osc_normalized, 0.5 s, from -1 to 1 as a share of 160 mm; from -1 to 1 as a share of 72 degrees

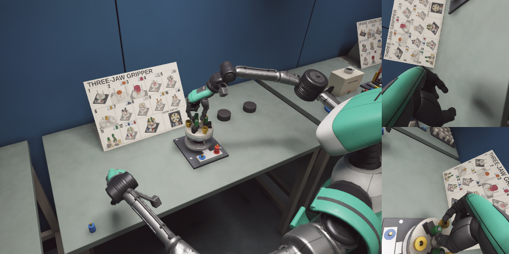R 658 17 178, 0 1 -100, 79 61 1, 14, tips 15 27 125, 15 67 126, 6 44 74, -10 41 66, -21 39 59. L 645 437 103, 39 25 -89, -54 84 -1, 19, tips 15 -23 124, 16 -70 125, 6 -43 74, -10 -41 66, -21 -39 59. Base. Camera 107 734 840, 49 -61 -62, -77 -64 2

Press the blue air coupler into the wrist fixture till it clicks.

[0.000, 0.000, 0.000, 0.000, 0.000, 0.000, 0.71, 0.000, 0.000, 0.000, 0.000, 0.000, 0.000, 0.000, 0.000, 0.000, 0.000, 0.000, 0.000, 0.000, 0.000, 0.000, 0.103, 0.518, -0.196, -0.002, -0.003, 0.061, 0.61, 0.000, 0.000, 0.000, 0.000, 0.000, 0.000, 0.000, 0.000, 0.000, 0.000, 0.000, 0.000, 0.000, 0.000, 0.000, 0.000, 0.000, 0.000]
